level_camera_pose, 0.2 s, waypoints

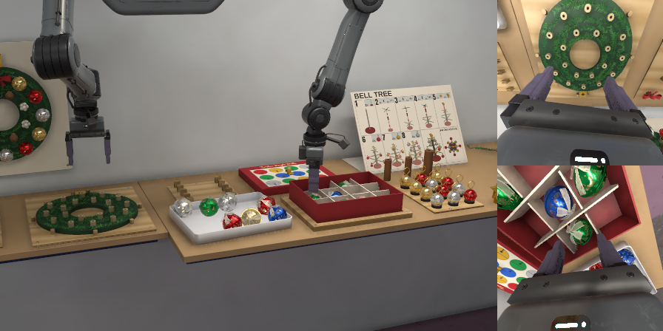R 196 721 1983, 0 100 0, -8 0 -100, 61. L -458 639 1952, 0 100 0, -98 0 -18, 94. Base. Camera 818, 0 32 95, 100 0 0
R549680746500600500492500400061 L385660738500600500402500482094 B500500500

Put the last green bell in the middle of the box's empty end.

R544676745500600500494500400062
